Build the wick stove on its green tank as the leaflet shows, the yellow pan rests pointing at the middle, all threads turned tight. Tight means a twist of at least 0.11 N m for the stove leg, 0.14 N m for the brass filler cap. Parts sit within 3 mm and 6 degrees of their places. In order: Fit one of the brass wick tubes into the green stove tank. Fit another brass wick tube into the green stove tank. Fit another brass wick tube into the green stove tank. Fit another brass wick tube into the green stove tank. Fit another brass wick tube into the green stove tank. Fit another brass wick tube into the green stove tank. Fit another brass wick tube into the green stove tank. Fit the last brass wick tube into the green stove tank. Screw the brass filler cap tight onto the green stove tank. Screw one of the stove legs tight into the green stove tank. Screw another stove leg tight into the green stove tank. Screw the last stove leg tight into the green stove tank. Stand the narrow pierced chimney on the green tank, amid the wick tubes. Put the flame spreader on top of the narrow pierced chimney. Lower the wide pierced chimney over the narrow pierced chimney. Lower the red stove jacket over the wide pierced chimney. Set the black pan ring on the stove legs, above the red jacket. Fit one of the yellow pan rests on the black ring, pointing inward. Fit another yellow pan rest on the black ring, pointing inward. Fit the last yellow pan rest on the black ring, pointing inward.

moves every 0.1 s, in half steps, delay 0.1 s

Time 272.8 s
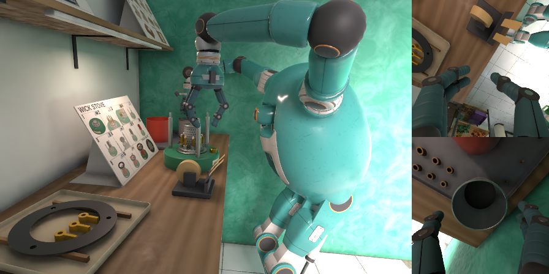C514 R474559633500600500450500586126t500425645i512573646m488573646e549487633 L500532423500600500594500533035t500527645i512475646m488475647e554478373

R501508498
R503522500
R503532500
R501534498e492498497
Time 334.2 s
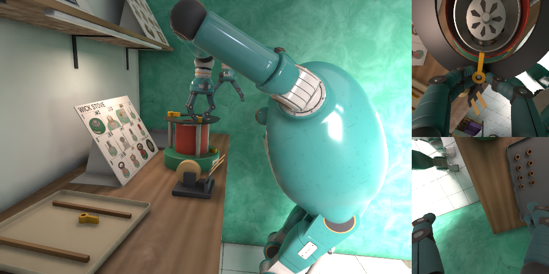C514 R525531583500600500409500542126t500414639i512585640m488584640e594475614 L494541495496600500593504536015t500516645i512484646m488484646e487468422

Lt500496499i500504499m500504499
Lt500501500i500501500m500501500
Lt500502500i500498500m500498500
Lt500503500i500497500m500497500
hold
Lt500501500
L500492500t500501500i500499500m500499500
L500480500t500502500i500498500m500499500
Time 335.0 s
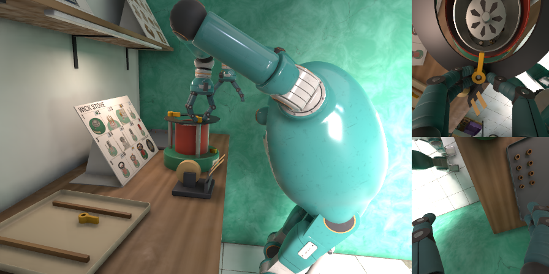C514 R525531583500600500409500542126t500414639i512585640m488584640e594475614 L494541495496600500593504536021t500519645i512481646m488481646e487468422

L500472500
L502468501t500502501m500499501
L493472489500498500500t500499500i500501500m500501500
L481482470500496500500t500495499i500504499m500504499
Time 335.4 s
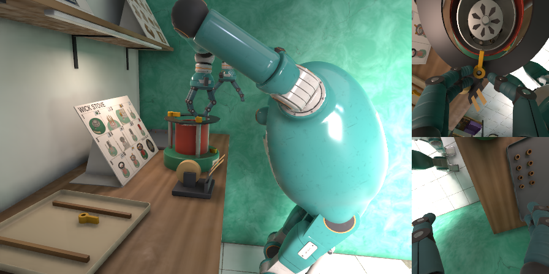C514 R525531583500600500409500542126t500414639i512585640m488584640e594475614 L494536495496600500593504536024t500521645i512480646m488480646e488466422

L464500449500490500500t500498500i500501500m500502500e506508444
L452520432501482498500t500501501i500499501m500499501e507518429
L445534421501478498500m500498501e511522425
L443540420500478500500
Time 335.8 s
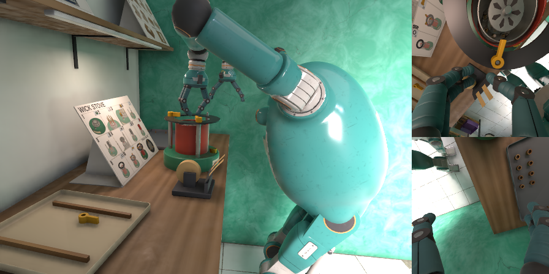C514 R525531583500600500409500542126t500414639i512585640m488584640e594475614 L486537482496600500589503545022t500520645i512481646m488481647e490469406

L444544419498478499500t500501500
L443544420498476499500
L442544422500476500500
L441544419500476500500
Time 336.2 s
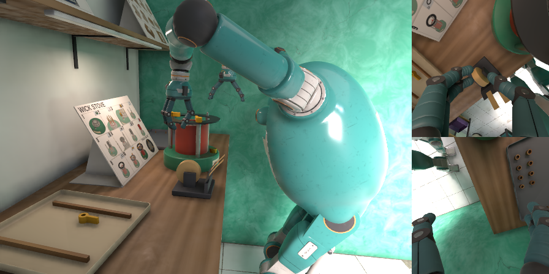C514 R525531583500600500409500542126t500414639i512585640m488584640e594475614 L473546464497600499580502560024t500521646i512480647m488480647e493477392

L441542419500478500500
L441540419500478500500e521518460
L440538420500476500500e520516465
L440536420500476500500e517514472
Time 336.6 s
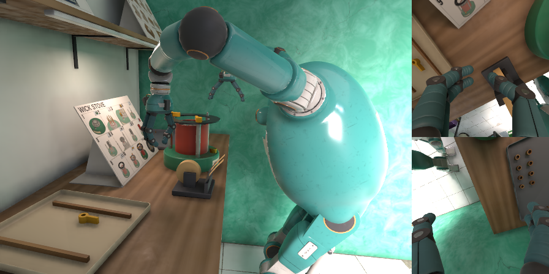C514 R525531583500600500409500542126t500414639i512585640m488584640e594476614 L461556446498600499568502574024t500521646i512480647m488480647e498482382

L440536420500478500500e513514477
L437532421500478500500
L436534420500476500500
L437536421500476500500
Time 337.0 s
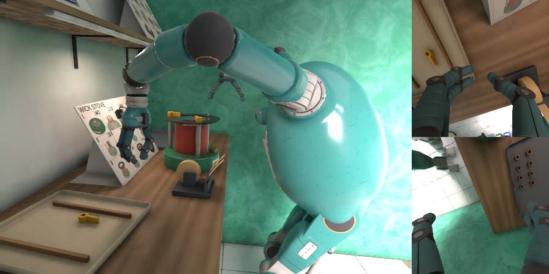C514 R525530583500600500409500542126t500414639i512585640m488584640e594475614 L447563428499600499554501584024t500521646i512480647m488480647e499486378

L439536422500476500500
L439536422500478500500
L441538426500478500500
L442540432499478502500
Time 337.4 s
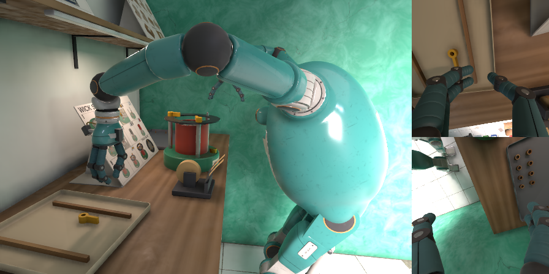C514 R525531583500600500409500542126t500414639i512585640m488584640e594475614 L434571410500600500538500593024t500521646i512480647m488480647e497491380

L453540446499484502500
L470540464500492500500e482516519
L483530479499496502500e486510515
L493512492499498502500
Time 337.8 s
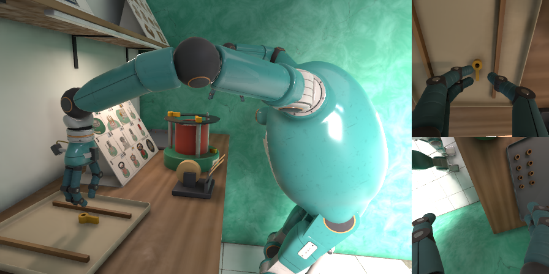C514 R525531583500600500409500542126t500414639i512585640m488584640e594475614 L425580400500600499528500596024t500521646i512480647m488480647e493495383

hold
hold
hold
L500516503500508500500
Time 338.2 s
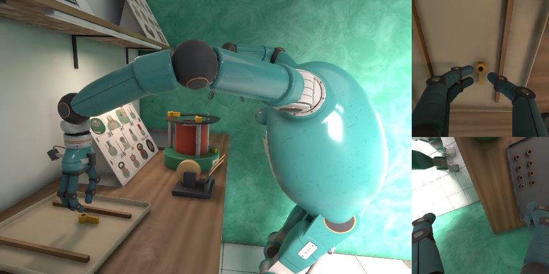C514 R525531583500600500409500542126t500414639i512585640m488584640e594475614 L425581399500600499527501596024t500521646i512480647m488480647e492495384

L501534506500514500500
L499542504500510500500
L499536502
L500522500
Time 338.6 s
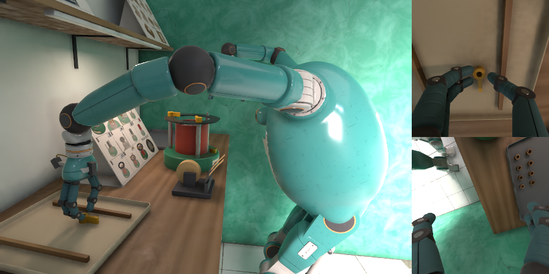C514 R525531583500600500409500542126t500414639i512585640m488584640e594475614 L425589400500600499534501594024t500521646i512480647m488480647e491499385

hold
hold
Lt500496500i500505500m500505500
Lt500497499i500502499m500503499
Lt500494498i500505498m500505498
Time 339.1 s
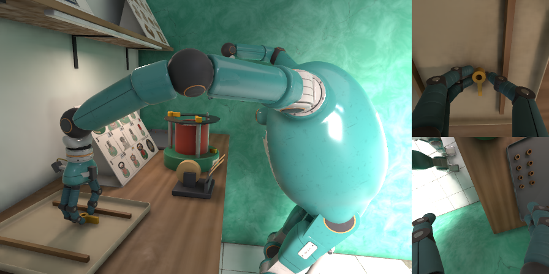C514 R525531583500600500409500542126t500414639i512585640m488584640e594475614 L425590400500600499534501594023t500521645i512481647m488481647e490499385

Lt500499500i500501500m500501500
Lt500496499i500504499m500504499
Lt500492497i500507498m500507498
L500498500t500490496i500508497m500508497
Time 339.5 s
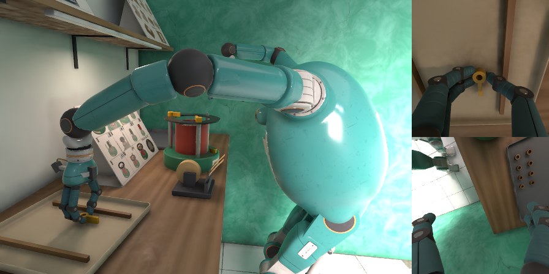C514 R525531583500600500409500542126t500414639i512585640m488584640e594475614 L425590400500600499534501594017t500518645i512483646m488484646e490499385

L500488500i500507498
L502474501
L504460508500504500500
L509452517500508500500m500507498
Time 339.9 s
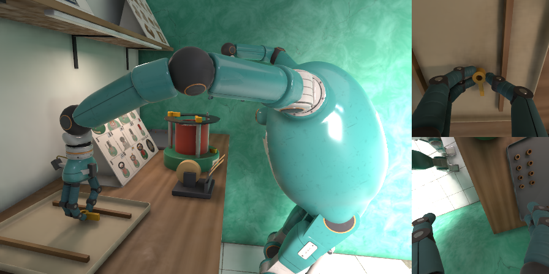C514 R525531583500600500409500542126t500414639i512585640m488584640e594475614 L425587400500600499534501594014t500516644i512485646m488485646e491498384

L523446536500518500500
L534442554500528500500
L540444566498534499500
L543450574498538499500
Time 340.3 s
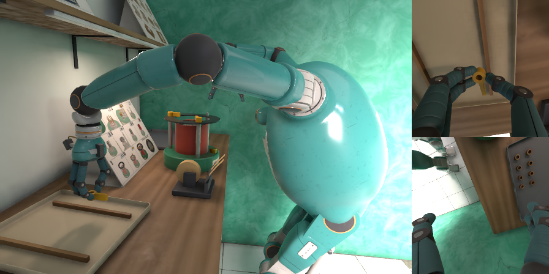C514 R525531583500600500409500542126t500414639i512585640m488584640e594475614 L430574409499600499549501587013t500516644i512485646m488485646e495491381

L547454577501538498500e505476504
L547458577501536498500e504478505
L547460577501536498500e497478513
L547462580500536497500e494480518
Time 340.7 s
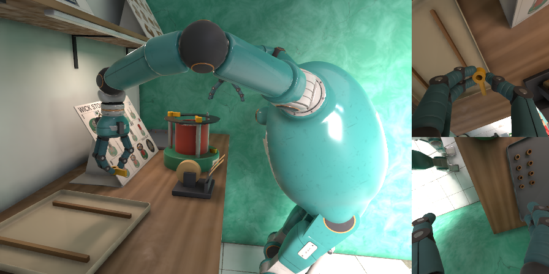C514 R525531583500600500409500542126t500414639i512585640m488584640e594475614 L439565424499600499569501572013t500516644i512485646m488485646e497487381

L546460581500536500500
L547464580500538500500
L547462580501538498500
L549464581500536497500
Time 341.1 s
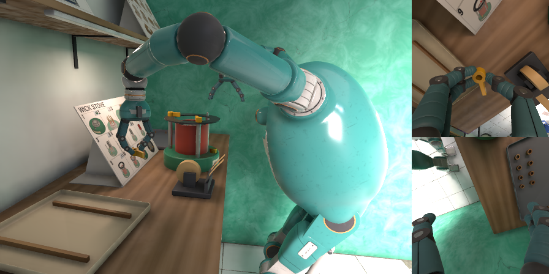C514 R525531583500600500409500542126t500414639i512585640m488584640e594475614 L450555444499600500589501546013t500516644i512485646m488485646e494482387

L547466580500536497500
L547464580500536500500e484478543
L549464581500536500500e485474549
L549466581501536498500e484478553
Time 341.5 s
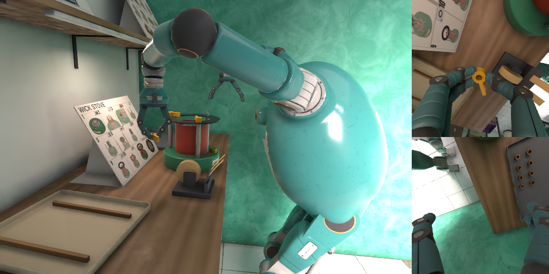C514 R525531583500600500409500542126t500414639i512585640m488584640e594475614 L459549460500600499597501523013t500516644i512485646m488485646e491479394

L547468582501538498500e483482558
L547466582500538500500e484482563
L549468581500536500500e488480564
L549472581501536498500e490482568
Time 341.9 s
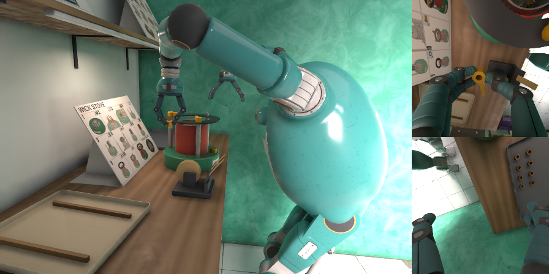C514 R525530583500600500409500542126t500414639i512585640m488584640e594475614 L471540481500600500600500491013t500516644i512485646m488485646e487473410

L549472581501536498500e492486569
L549468584500536500500e498480574
L550476582500536500500
L549474584501538498500
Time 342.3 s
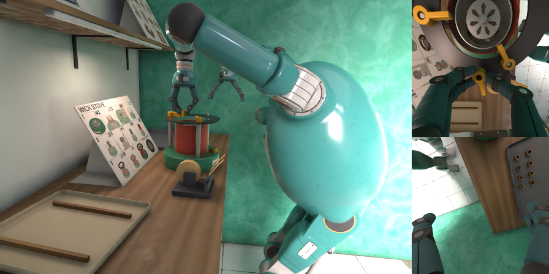C514 R525531583500600500409500542126t500414639i512585640m488584640e594475614 L481535496500600500595500468013t500516644i512485646m488485646e486470423

L549476581500536500500
L550478582502536501500
L552482583503536500500e517492582
L550486582501534498500e523492581
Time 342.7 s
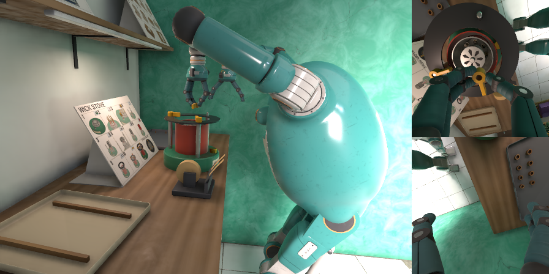C514 R525531583500600500409500542126t500414639i512585640m488584640e594475614 L491529515500600500582500442013t500516644i512485646m488485646e487469441

L541494570500528500500
L533504556500522500500
L520518533
L509524515
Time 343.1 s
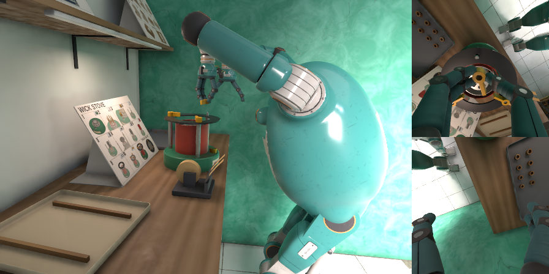C514 R525531583500600500409500542126t500414639i512585640m488584640e594475614 L501528531501600500567499426013t500516644i512485646m488485646e491469457

L502516504502500501500
hold
Lt500493498i500507498m500507497
hold
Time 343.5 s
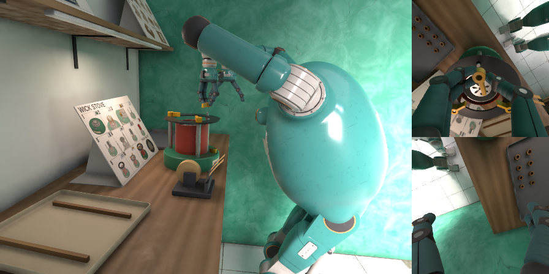C514 R525531583500600500409500542126t500414639i512585640m488584640e594475614 L502531533500600500566500425013t500516644i512485646m488485646e491470459

L502502501500502500500
L502510504499510502500
L502520507499518504500
L502524507499522504500
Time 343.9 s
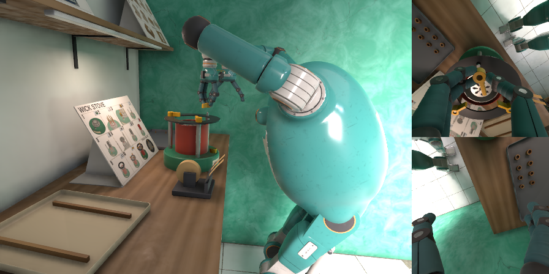C514 R525531583500600500409500542126t500414639i512585640m488584640e594475614 L502533533499600500562500422013t500517645i512486646m488486646e491471460

L502522507499522504500
L500516503500514503500
L500508500
L500506500
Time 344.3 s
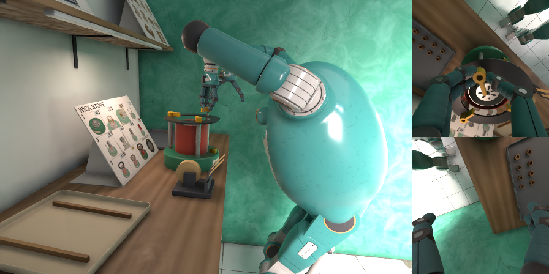C514 R525531583500600500409500542126t500414639i512585640m488584640e594475614 L502537534497600500552502414013t500517645i512486646m488486646e491473462

L500508500
L500512500
L500514500
L500516500
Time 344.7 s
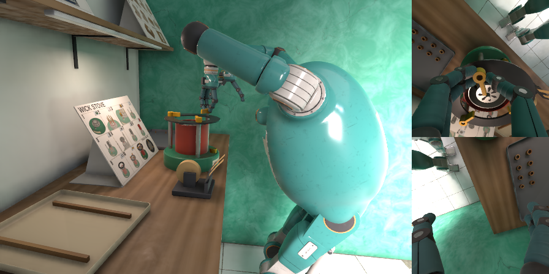C514 R525531583500600500409500542126t500414639i512585640m488584640e594475614 L502539534497600500552502414013t500517645i512486646m488486646e490474462

L500514500
L500508500
hold
hold
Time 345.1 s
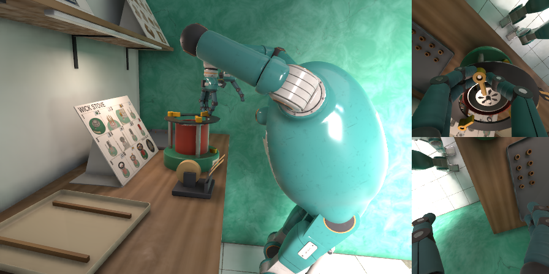C514 R525531583500600500409500542126t500414639i512585640m488584640e594475614 L502541534497600500552502414013t500516645i512486646m488486646e490475462

Lt500496499i500503499m500503499
Lt500501500i500501500m500501500
Lt500502500i500498500m500499500
Lt500503500i500497500m500497500
Lt500503500i500496500m500496500
Lt500502500
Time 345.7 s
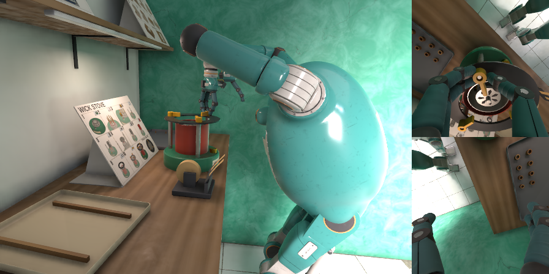C514 R525531583500600500409500542126t500414639i512585640m488584640e594475614 L502541534497600500552502414021t500520645i512482646m488482646e490476462

Li500497500
Lm500498500
L500492500t500501500i500498500m500498500
L500480500
L500472500i500499501m500498501
L500468500
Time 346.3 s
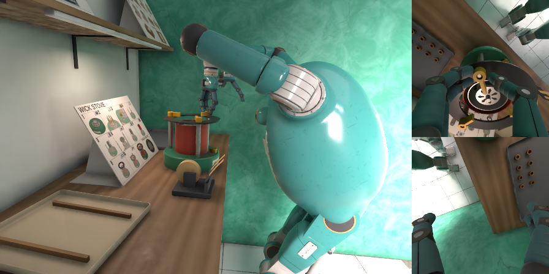C514 R525531583500600500409500542126t500414639i512585640m488584640e594475614 L502539534497600500552502414024t500521645i512480646m488480646e490474461

L495466491500498500500e505480491
L485464473500492500500e501476470
L471470449500482500500e491478447
L460484428501472498500
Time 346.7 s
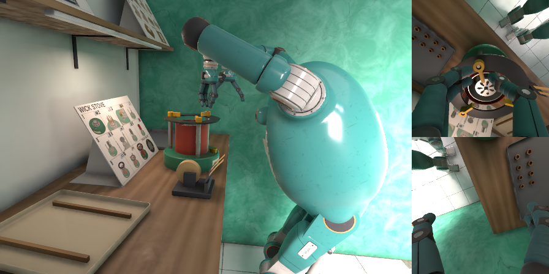C514 R525531583500600500409500542126t500414639i512585640m488584640e594475614 L501532532497600500554502416025t500522645i512479647m488479647e491470458

L453494418501466498500
L448504414500462497500
L448504417498462499500e491496414
L450504415500462500500
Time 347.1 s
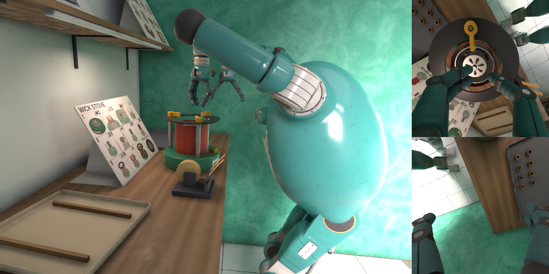C514 R525531583500600500409500542126t500414639i512585640m488584640e594475614 L490530512498600500576502435025t500522645i512479647m488479647e486469436

L451502416501462498500
L448500417501462498500
L446500417498464499500
L447498418498464499500e513502429
